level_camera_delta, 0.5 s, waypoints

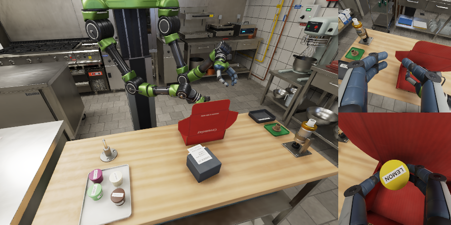R 235 556 691, 43 60 -67, -84 0 -54, 44, tips 0 -31 146, 12 29 146, -12 31 146. L 326 364 778, 32 58 -75, -92 0 -39, 30, tips 0 24 146, 12 -23 146, -12 -23 146. Base. Camera 672, -1 58 81, 100 1 0

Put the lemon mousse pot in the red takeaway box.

R502567497500500500485t500506499i500494499m500496499 L500500500500500500501t500500500i500500501m500500501 B500500500
